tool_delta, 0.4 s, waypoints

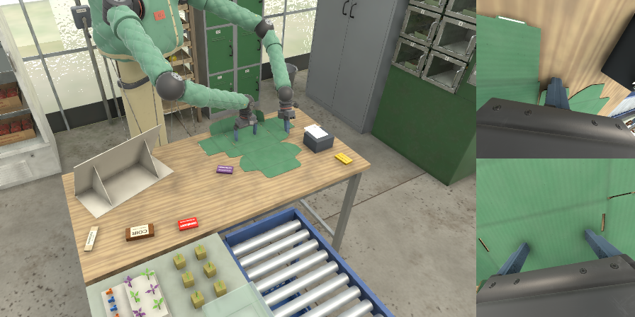R 40 1120 1582, 0 100 0, -86 0 -51, 110. L 277 1118 1623, 9 92 -39, 43 -39 -81, 0. Base. Camera 1135, 0 63 78, 100 0 0

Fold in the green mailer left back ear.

R498503513500499499501 L492503493495468478501 B500500500
